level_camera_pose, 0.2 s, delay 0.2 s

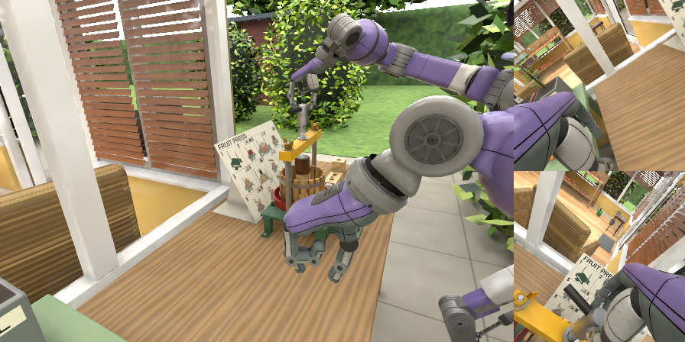R 131 142 872, 0 100 0, -88 0 47, 24, tips 16 26 124, 24 65 125, 6 66 125, -10 43 56. L 68 266 313, 0 100 0, 91 0 -41, 18, tips 15 -24 124, 15 -69 125, 7 -44 74, -10 -40 66. Base. Camera 529, -2 37 93, 100 4 0
R533535468500600500412500547024t500500500i500500500m500500500r500500500 L517567328500600500591500459018t500500500i500500500m500500500r500500500 B500500500

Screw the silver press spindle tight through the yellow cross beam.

R533536468501600500412501547009t500515496i499493497m500493497 Lr500500499
